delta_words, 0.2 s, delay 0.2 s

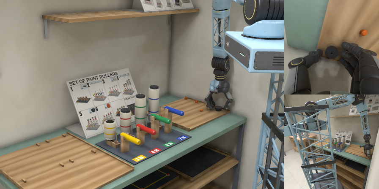R 468 707 1932, 7 99 14, -89 0 45, 57, tips 0 -41 176, 30 39 178, 0 39 178, -30 39 178. Base. Camera 750, 0 32 95, 100 -1 0

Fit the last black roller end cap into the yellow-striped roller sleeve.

R right 0 close 14t500507500i500492500m500493500r500492500 B500500500
